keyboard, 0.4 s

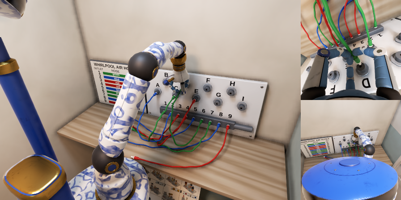R 126 506 928, 9 98 15, -14 -14 98, 4, tips 0 -8 132, 13 5 133, -7 1 133. Base. Camera 1655, -4 50 86, 100 7 0

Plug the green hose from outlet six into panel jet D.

> d4 r1 w7 i1 e3 x4
